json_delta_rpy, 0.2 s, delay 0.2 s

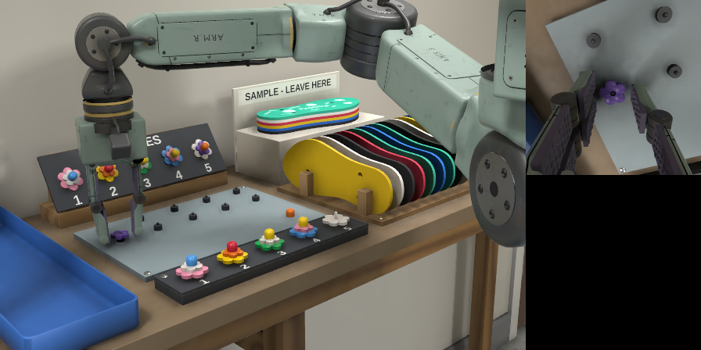R 722 203 26, 0 0 -100, -30 -95 0, 33. Base. Camera -98 581 357, 76 -58 -29, -61 -79 -3

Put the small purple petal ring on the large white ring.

{"arm": {"grip": 0.14}}
